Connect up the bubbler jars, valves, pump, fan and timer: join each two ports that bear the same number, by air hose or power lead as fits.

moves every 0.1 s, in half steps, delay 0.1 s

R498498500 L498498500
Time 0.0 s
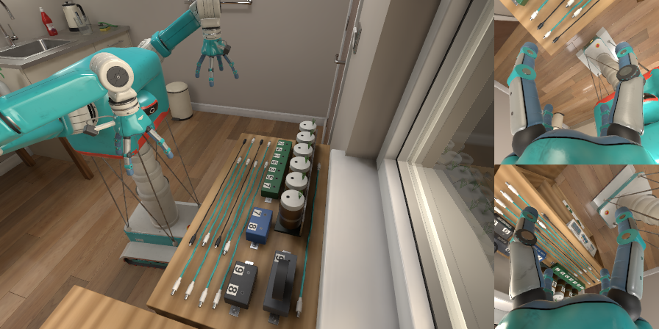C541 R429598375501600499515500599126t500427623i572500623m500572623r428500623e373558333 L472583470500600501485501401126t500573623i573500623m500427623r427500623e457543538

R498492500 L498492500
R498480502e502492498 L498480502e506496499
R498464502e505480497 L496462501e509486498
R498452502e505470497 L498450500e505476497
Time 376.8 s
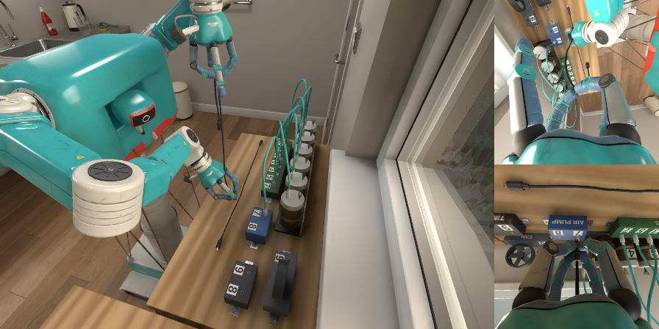C541 R485636370556582488572459555007t500491623i510500623m500511623r490500622e447568310 L484551380501600500403501476000t500505611i578500621m500493611r417500619e478519448

R498496491500500502500t500515491i479500487m500477485r519500488 L499504496
R499494477501500504500 L502514492498498500500
R503490460503498507500i479500486 L503530486496494501500
R504490446502498509500t500516490e470472458 L504542480493492503500
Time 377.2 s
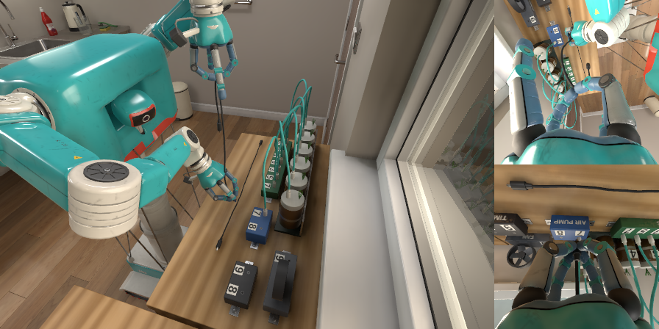C541 R485635367554583489573460555007t500490623i510500623m500511623r490500622e444566306 L484553379501600499403500475000t500505611i578500621m500493611r417500619e479521448

R506488428501498513500e459462446 L506556473491492502500
R506488411503498515500e446462439 L509568467489490502500
R508490401502498517500e441468442 L510578463487488503500
R509496397502498517500e444466450 L511580461487486503500
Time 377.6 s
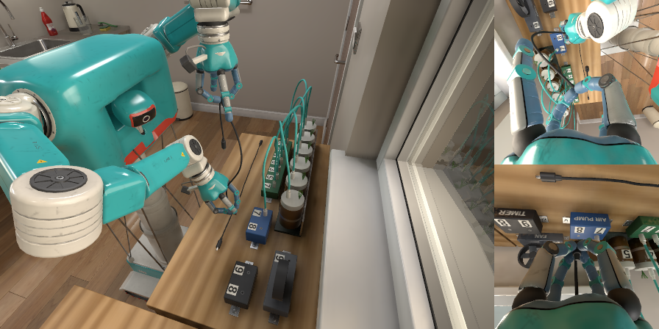C541 R487633351546589491576467556007t500490623i510500623m500511623r490500622e433558294 L486567372499600492405497468000t500506611i578500621m500493611r417500619e483529447

R507502397504498517500 L510582463487486503500
R507506395502498517500 L511580461485486503500
R506512399502498517500 L508578463487488503500
R507514405502498517500 L510572465487488503500
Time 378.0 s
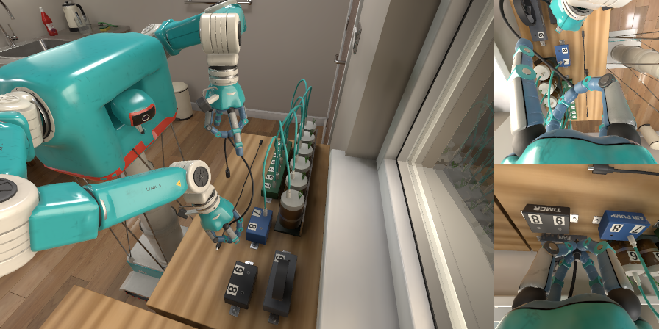C541 R488635328534594493579475556007t500490623i510500623m500511623r490500622e423554286 L489585363498598482409490459000t500506611i578500621m500493611r417500619e486540444

R508520420501498515500 L509560471489490502500
R508524436502498511500 L507548477492492500500
R508528455501500506500 L504532484494494501500e499518494
R507530469499500504500 L500520490496496501500e499510496
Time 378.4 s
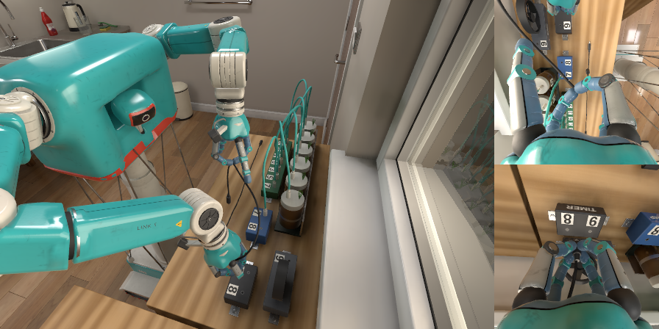C541 R490640312524597496581482556007t500490623i510500623m500511623r490500622e421557285 L491598357498597475412486454000t500506611i578500621m500493611r417500619e486547442

R507528487500500502500 L499508496e498502498
R507524497 Le500502500
R504516499
R502508498
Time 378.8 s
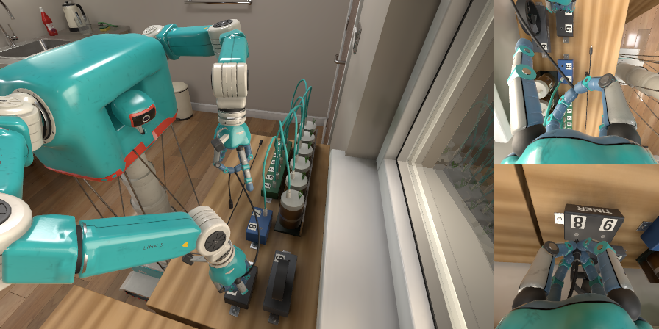C541 R492646310523597496581483556007t500490623i510500623m500511623r490500622e423560286 L491600356497597474413485453000t500506611i578500621m500493611r417500619e486548442

R500504500
hold
hold
hold
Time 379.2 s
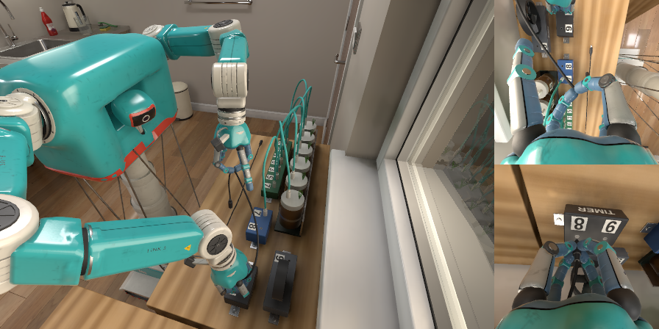C541 R492647309523597495581483556007t500490623i510500623m500511623r490500622e423561286 L491600356497597474413485453000t500506611i578500621m500493611r417500619e486548442

R500500502502500502500
R502502502503500505500
R502506500501500504500
R500510500501500504500
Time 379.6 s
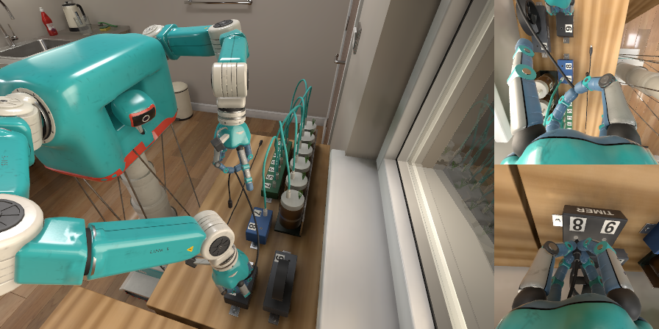C541 R493648310521598497581485556007t500490623i510500623m500511623r490500622e424562286 L491600356497597474413485453000t500506611i578500621m500493611r417500619e486548442

R498510500
R500508500
R498508502
R498508502t500518489i476500483m500474483r522500486
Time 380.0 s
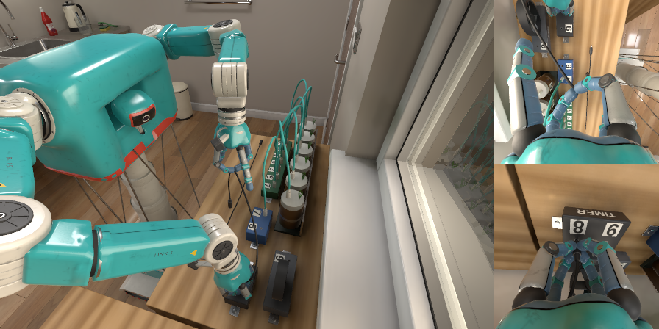C541 R493650309520598497581485556007t500490623i510500623m500511623r490500622e425563287 L491600356498597474413485453000t500506611i578500621m500493611r417500619e486548442

Rt500520487i473500480m500471480r524500483
Rt500522485i471500478m500469477r527500481
hold
Rr527500480
R498506502
R498512502
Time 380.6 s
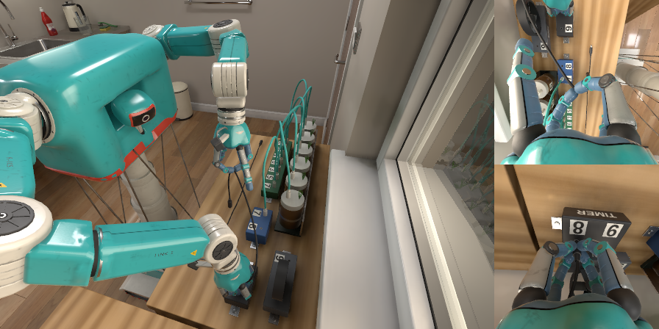C541 R493651309520598497581485556006t500491623i510500622m500511623r490500622e425564287 L491600356498597474413485453000t500506611i578500621m500493611r417500619e486548442

R498518502e509506506
R498522502
R496526501
R498518502
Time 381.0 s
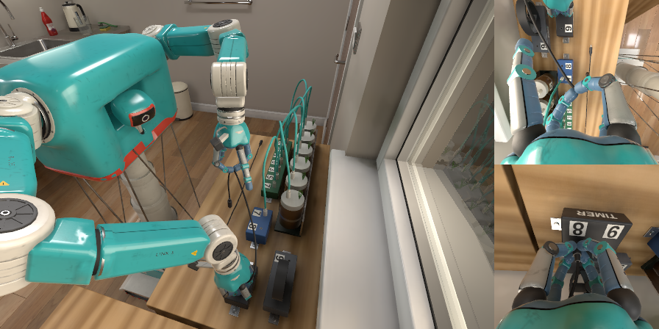C541 R493652309520598497581485556006t500491623i510500622m500510623r490500622e426564288 L491600357498597474413485453000t500506611i578500621m500493611r417500619e486548442

R498508502
R498500502
R498494502
R498492502
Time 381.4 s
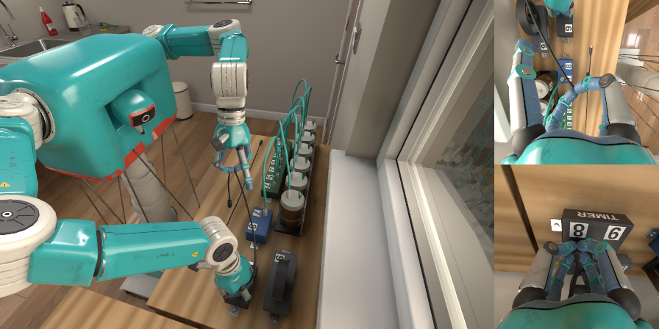C541 R493652309520598497581485556006t500491623i510500622m500511623r490500622e425564287 L491600356497597474413485453000t500506611i578500621m500493611r417500619e486548442

Rt500519487i474500481m500472479r525500482
Rt500520486i473500479m500470477r526500480
Rt500521485i471500478m500469476r528500479
Rt500517489i477500484m500475483r522500485
R498494502t500506497i492500496m500491496r508500496
Rt500499500i501500500m500501500r499500500
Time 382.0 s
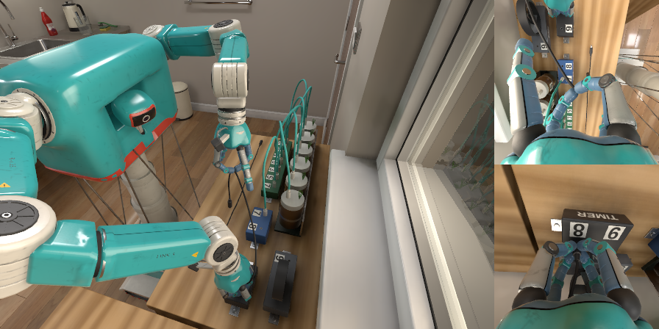C541 R493652309519598497581485556007t500490623i510500623m500511623r489500622e425564287 L491600356497597474413485453000t500506611i578500621m500493611r417500619e486548442

Rt500498500i502500500m500502500r498500500
Rt500497499i503500499m500503499r497500499
Rt500497499i504500499m500504499r497500499
Rt500488500i512500500m500512500r487500500
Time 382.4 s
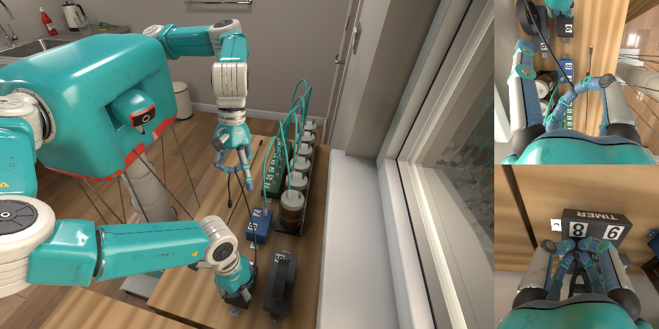C541 R493652309520598497581485556014t500487623i513500622m500514623r486500622e425563287 L491600356498597474413485453000t500506611i578500621m500493611r417500619e486548442

Rt500481500i519500501m500519500r480500501
Rt500476500i525500501m500524500r474500501
Rt500481500i521500501m500520500
Ri513500500
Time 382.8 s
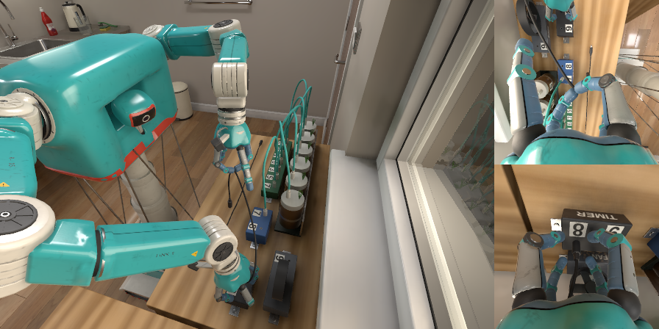C541 R493652309520598497581485556061t500462623i537500624m500537623r462500623e425563287 L491600356497597474413485453000t500506611i578500621m500493611r417500619e486548442

Rt500495500
hold
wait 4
R498496502
R494494501
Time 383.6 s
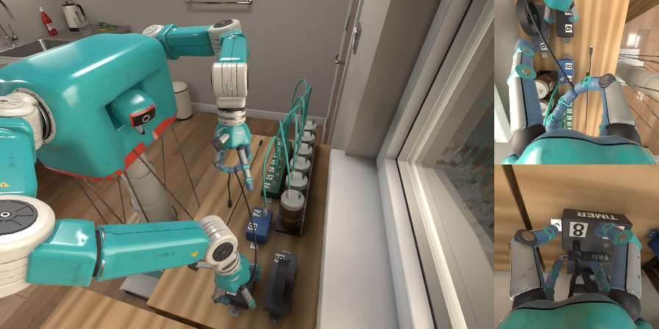C541 R493652309520598497581485556072t500457623i543500623m500542623r458500623e425563287 L491600356497597474413485453000t500506611i578500621m500493611r417500619e486548442

R489488502
R483482504500498498500
R472474506501496496500
R462468506499494496500
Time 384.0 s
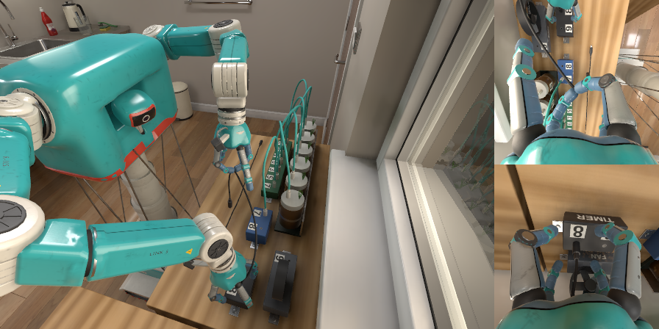C541 R489649310521598498580484557072t500457623i543500623m500542623r458500623e422561285 L491600356497597474413485453000t500506611i578500621m500493611r417500619e486548442

R454464514500488492500
R451466526503484488500
R454468541503480486500
R459472554504478484500
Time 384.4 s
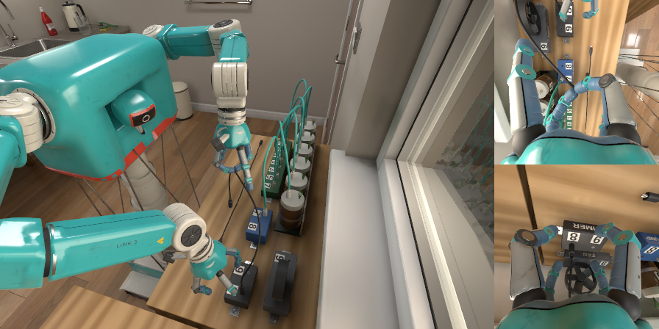C541 R480642316529596501572478566072t500457623i543500623m500543623r458500623e412556280 L491600356497597474413485453000t500506611i578500621m500493611r417500619e486548442

R464476568504474480500
R468480577505472479500
R471482582505472479500e495504497
R473482584505470479500e498512498
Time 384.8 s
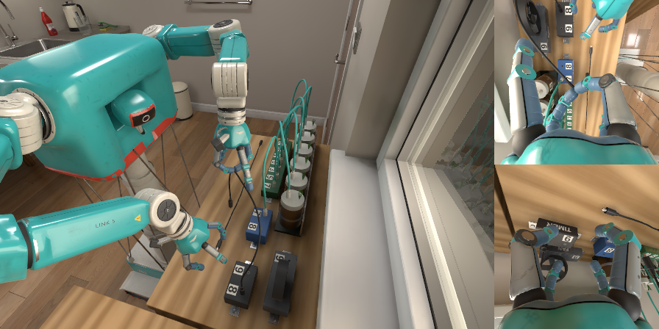C541 R474638329540591509556467576072t500457623i543500623m500543623r458500623e409556279 L491600356497597474413485453000t500506611i578500621m500493611r417500619e486548442

R473482584505470479500e502522498
R472484580505472479500e504526501 Le500500500
R476484570504476480500
R478486561504478484500
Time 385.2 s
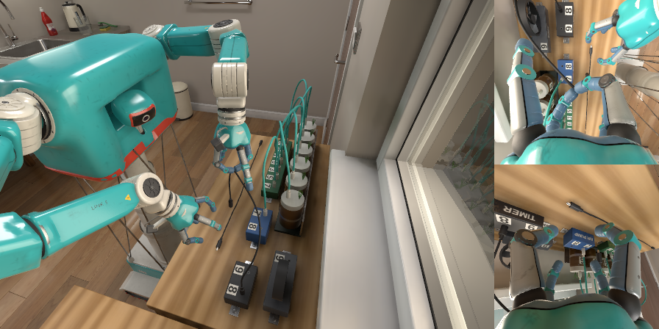C541 R468635349552583523530457585072t500457623i543500623m500543623r458500623e409561279 L491600356497597474413485453000t500506611i578500621m500493611r417500619e486548442

R484490544503484488500
R490492526502490492500
R495494513
R497496505
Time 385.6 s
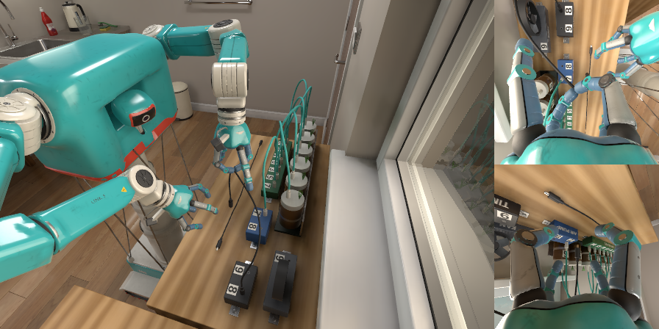C541 R466633355554579529520455587072t500457623i543500623m500543623r458500623e410564279 L491600356497597474413485453000t500506611i578500621m500493611r417500619e486548442

hold
hold
R507498504500500498500t500504500i496500500m500496500r504500500
R517498508t500512500i488500500m500488500r512500500
R529500515t500512500i488500500m500488500r512500500
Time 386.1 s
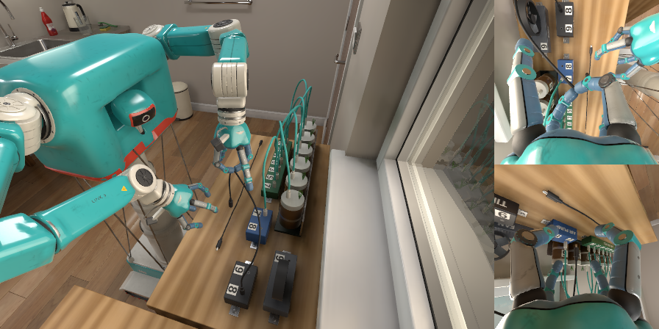C541 R467633356555579529520454587068t500459623i541500623m500541623r459500623e412564280 L491600356498597474413485453000t500506611i578500621m500493611r417500619e486548442

R539500519t500511500i488500500m500488500r512500500
R544502522t500506499i491500498m500491498r508500498
R544504524t500503500i497500500m500497500r502500500
R542506522t500506499i491500498m500492498r508500498
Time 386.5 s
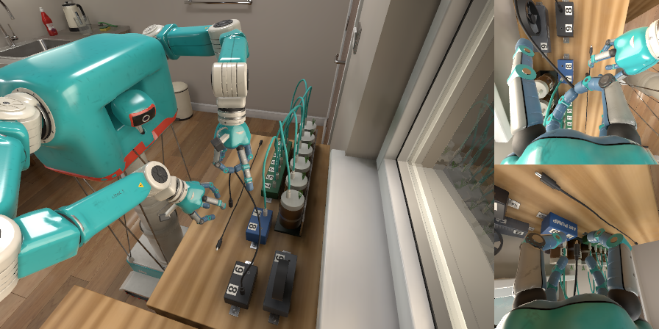C541 R476634360555579529520454587042t500472623i527500623m500527623r472500622e420566284 L491600356498597474413485453000t500506611i578500621m500493611r417500619e486548442

R539506519t500514495i481500492m500481492r519500493
R529506517t500503499i495500499m500495499r504500499
R518502512t500495502i507500503m500507503r494500503
R507500506
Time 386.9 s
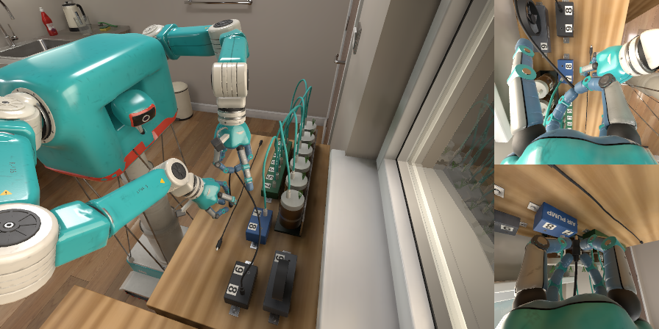C541 R483636364555579529520454587024t500480621i517500620m500517620r482500620e426568288 L491600356498597474413485453000t500506611i578500621m500493611r417500619e486548442

hold
R498498500i503500500
Rm500501500
Rt500505500i495500500m500495500r505500500
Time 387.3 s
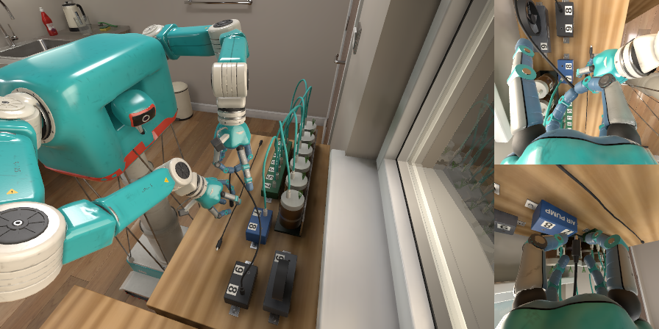C541 R484636364555579529520454587040t500474623i526500623m500527623r474500623e426568289 L491600356497597474413485453000t500506611i578500621m500493611r417500619e486548442

R502496500i495500500
R504496501t500506500i495500500m500494500r506500500
Rt500505500i495500500m500494500r506500500
R500498502t500505500i495500500m500494500r506500500
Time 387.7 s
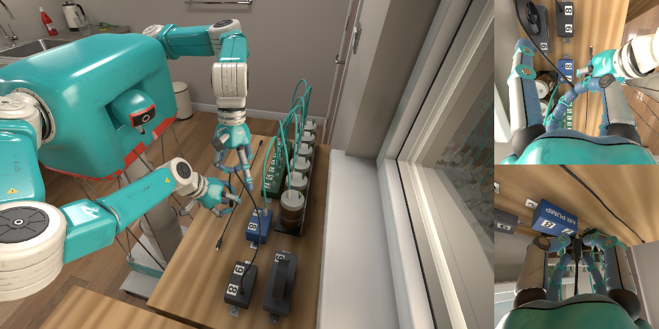C541 R485636364555579529520454587027t500480623i521500623m500521624r480500624e427568289 L491600356497597474413485453000t500506611i578500621m500493611r417500619e486548442

Rt500505500i495500500m500494500r506500500
Rt500505500i495500500m500494500r506500500
Rt500505500i495500500m500494500r506500500
Rt500505500i494500500m500494500r506500500
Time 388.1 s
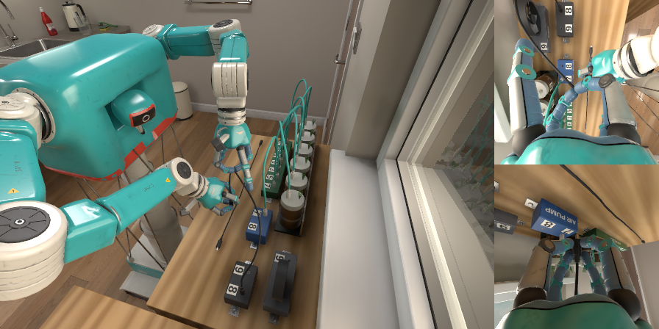C541 R485636364555579529520454587014t500486623i515500624m500514624r486500624e427568289 L491600356497597474413485453000t500506611i578500621m500493611r417500619e486548442

Rt500506499i494500499m500493499r507500499
Rt500502499i498500499m500497499r503500499
Rt500509494i486500492m500485491r514500491
Rt500517489i475500483m500474482r525500482
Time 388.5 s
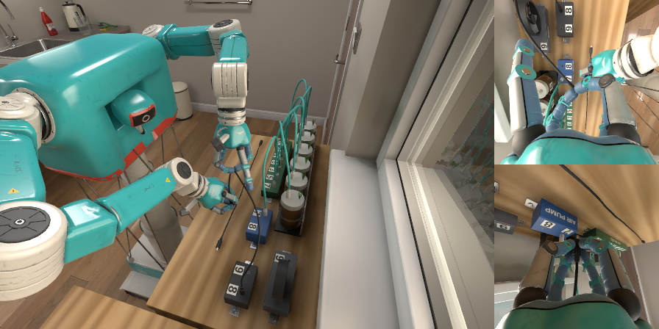C541 R485636364555579529520454587010t500488623i513500624m500511624r490500624e427568289 L491600356497597474413485453000t500506611i578500621m500493611r417500619e486548442

Rt500522484i469500476m500469475r530500476
Rt500521485i470500477m500471477r528500478
Rt500520486i470500478m500471478r527500479
hold
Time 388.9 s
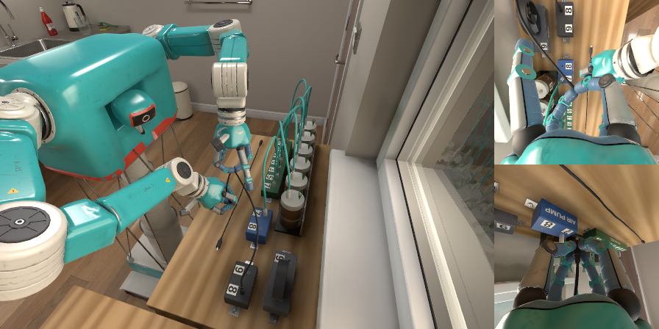C541 R485636364555579529520454587007t500490622i512500622m500510623r491500622e427568289 L491600356497597474413485453000t500506611i578500621m500493611r417500619e486548442

hold
Lt500494495i502500499m500509493r497500498
Lt500502498i508500495m500500497r496500497
Lt500511500i513500491m500491500r492500494
Lt500514501i512500492m500487501r492500494
Li511500492m500488502
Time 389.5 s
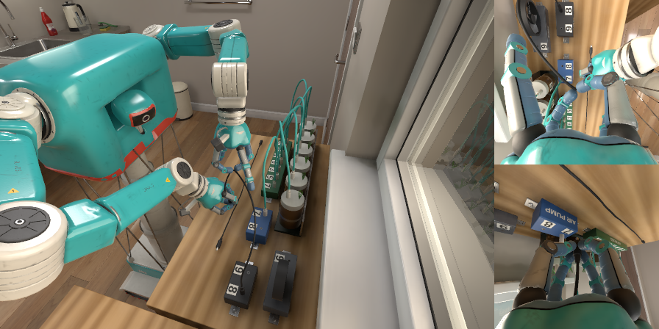C541 R485636364555579529520454587007t500490622i512500622m500510623r492500622e427568289 L491600356497597474413485453014t500515611i589500614m500487610r413500616e486548442

Li507500494
hold
Li502500498r497500497
L500496502i502500498r497500497
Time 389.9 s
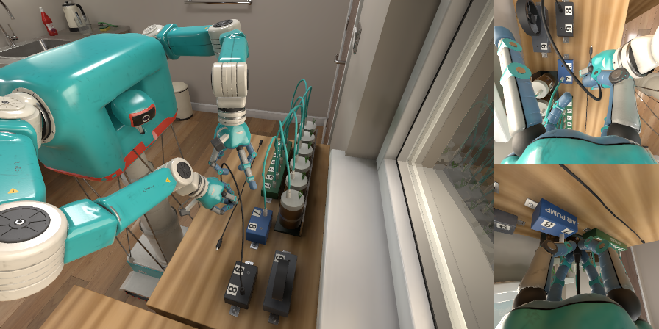C541 R485636364555579529520454587007t500490622i512500622m500510623r492500622e427568289 L491600356497597474413485453026t500520611i593500611m500480611r410500614e486548442

R500496500 L501494504i502500498r496500497
R502496498500504502500 L501488515r497500497
R503494495499508504500 L504484528500502500500r496500497
R507492489498514508500 L508484547502506498500i502500498r497500497
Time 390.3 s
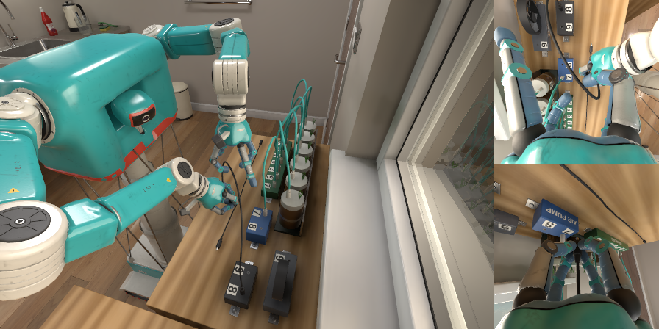C541 R485636364554579527523455586007t500490622i512500622m500510623r492500622e427568289 L492598359497597474413485454027t500520612i593500612m500480611r409500613e487547445

R511490486498520510500m501471478r527500481 L512486566504512499500
R516490483497524512500m501471478e519482515 L512496583505520497500i502500498r497500497
R519490480496528516500i470499477m501471478 L512510593507526495500i504500496r498500498
R521492480496528518500m501471478 L510522601509528496500e527502582
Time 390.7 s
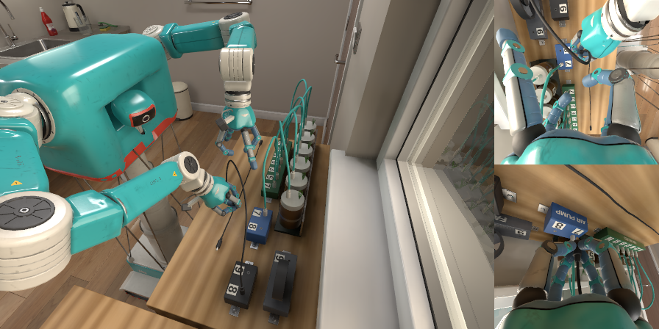C541 R489635360550585516542459581007t500490622i512500622m500510623r492500622e431564291 L495598376497598478407489465026t500520612i591500613m500480611r409500613e494546460

R522494483496528516500m502471478r526499480 L510526603511530496500
R526498485495526513500m502471478 L509530605511532496500
R527502490495524513500i470499477m502471478r526499480 L509532605512532494500r496500497
R528506492497524512500i470499477m502471478r526499480 L510532603512532494500
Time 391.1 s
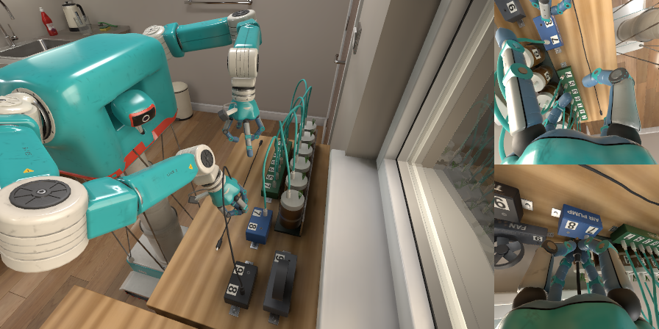C541 R494635356543590504561468572007t500490622i512500622m500510623r492500622e436563296 L497605399497599486401495487026t500520612i592500612m500480611r410500614e498548478

R530508494497522512500i470499477m502471478r526499480 L510530603511532496500
R530510496497520512500i470499477m502471478r526499480 L510530603509532496500r497500497e498506582
R530512496498518510500i470499477m502471478r526499480 L510530603510532494500r497500497e493500578
R526516496498516508500t501520487i470499477m502471478r526499481 L508528592509528496500r497500497
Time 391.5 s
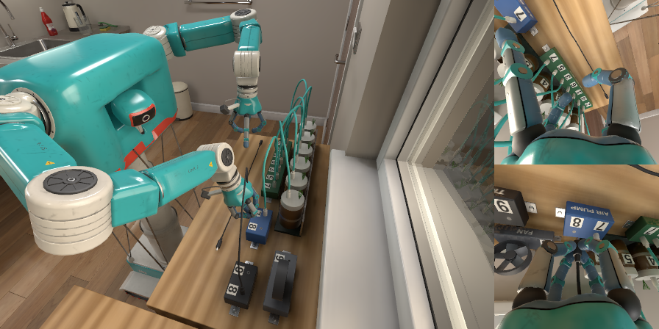C541 R501637355535594497574474562007t500490622i512500622m500510623r492500622e441564302 L500613421499600494401499511026t500520612i592500612m500480611r407500612e498549495

R522520495497512505500t501520487i470499477m502471478r526499481 L507524579509524496500
R521520497497508503500t501520487i470499477m502471478r526499481 L505516561507518497500
R515522497500504502500t501520486i470499477m502471478r526499480 L503512542504512499500
R509518498t501520486i470499477m502471478r526499480 L501506523502508498500
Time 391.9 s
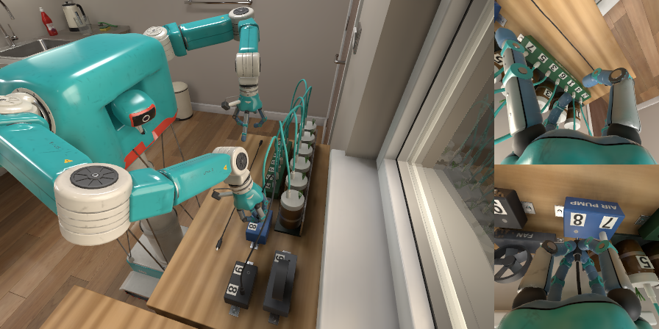C541 R506642354532595493579478557007t500490622i512500622m500510622r492500622e444568306 L501617435500600499403500525026t500520612i592500612m500480611r407500611e496550506

R507512497t501520486i470499477m502471478r526499481 L498500508
R504506499t501520486i470499477m503471478r526499481
Rt501520487i470499477m503471478r526499481
Rt501520487i470499477m503471478r526499481
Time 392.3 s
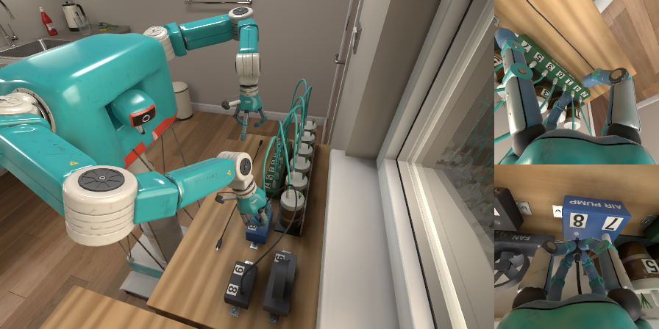C541 R507645353532595494579477557007t500490622i512500622m500510623r492500622e445569307 L501618436501600499404501527026t500520612i592500612m500480611r407500611e495550507

Rt501520486i470499476m503471478r526499480
Rt501520486i470499476m503471478r526499480
Rt501520486i470499477m503471478r526499481
Rt501520486i470499477m503471478r526499481
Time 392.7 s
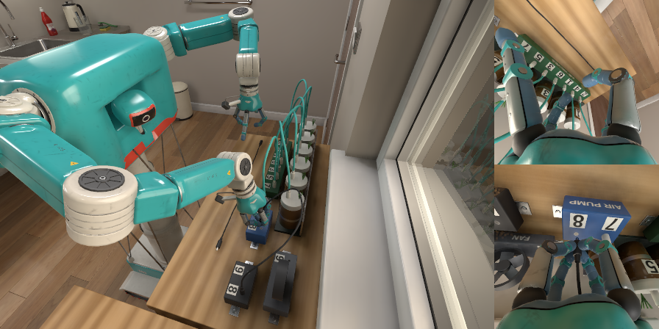C541 R507645353532595494579477557007t500490622i512500622m500510622r492500622e445569307 L501618436501600499404501526026t500520612i592500612m500480611r407500611e495550507

Rt501520486i469499476m503471478r526499481
Rt501520486i469499476m503471478r526499481
Rt501520486i469499476m503471478r526499481
Rt501520486i469499476m503471478r526499481
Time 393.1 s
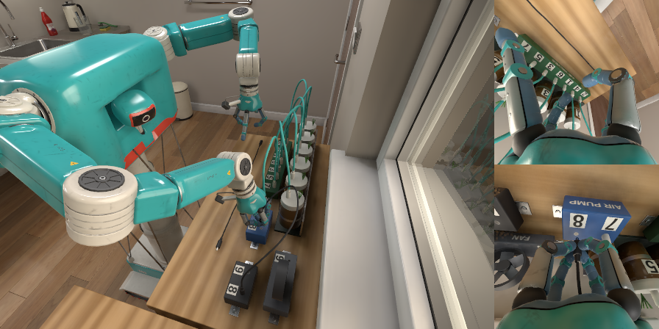C541 R507645353532595494579477557007t500490622i512500622m500510622r492500622e445569307 L501618436501600499404501526026t500520612i592500612m500480611r407500611e495550507

Rt501520486i469499476m503471478r526499481
Rt501520486i469499476m503471478r526499481
R498500500t501520486i469499476m503471478r526499481
R496504499499502496500t501520486i469499476m503471478r525499481
R496508499499502494500t501520486i469499476m503471478r525499481
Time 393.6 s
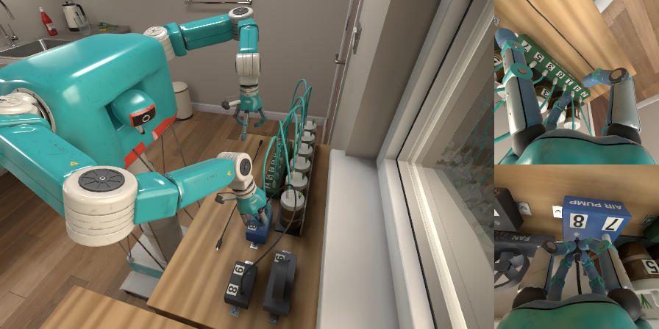C541 R507645353533594493579477557007t500490622i512500622m500510622r492500622e444570307 L501618436501600499404501526026t500520612i592500612m500480611r407500611e495550507

R496508499499500496500t501520486i469499475m503472478r525499481
R498508498t501520486i469499475m503472478r525499481
R500510500t501520486i469499475m503472478r525499481
R500508500t501520487i469499476m503472479r525499482
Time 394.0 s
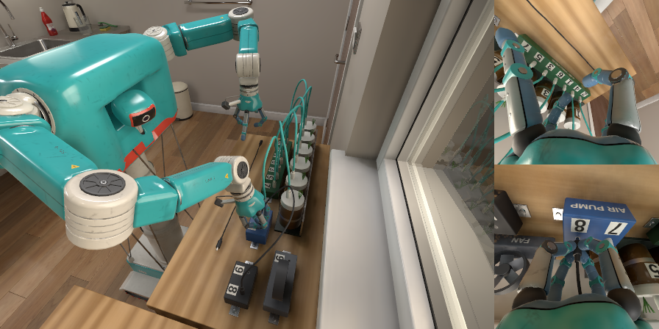C541 R507648353535594493578475557007t500490622i512500622m500510622r492500622e444571307 L501618436501600499404501526026t500520612i592500612m500480611r407500611e495550507

R498508500t501520487i470499477m503472479r525499482
R498508500t501520487i470499477m504472479r525499482
Rt501520487i470499477m504472479r525499482
R498506500500500500500t501520486i470499476m504472478r525499482
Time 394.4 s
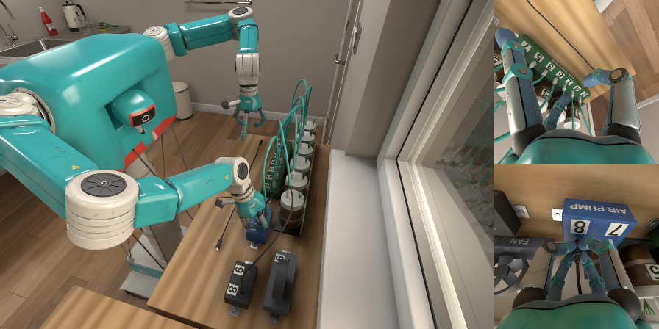C541 R507648353535593493578475557007t500490622i512500622m500510622r492500622e444572307 L501618436501600499404501526026t500520612i592500612m500480611r407500611e495550507

Rt501520486i470499476m504472478r525499482
Rt501520486i470499476m504472478r525499482
R498510500t501520487i470499477m504472479r525499483
R498516500t501520487i470499477m504472479r525498483
R496522499t501520487i470499477m504472479r525498483
